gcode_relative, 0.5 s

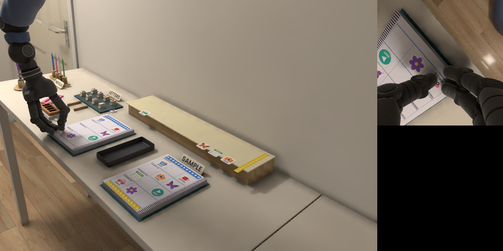R 593 41 -13, 23 -21 -95, -77 56 -31, 7, tips 0 -16 176, 15 14 178, -15 13 177. Camera 380 -1062 530, 51 74 -44, 84 -55 5

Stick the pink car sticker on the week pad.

G91 G1 X5.8 Y-2.3 Z0.2 A6.2 B11.2 C1.6 S7.9
M100 (middle) 0.0 1.1 0.9
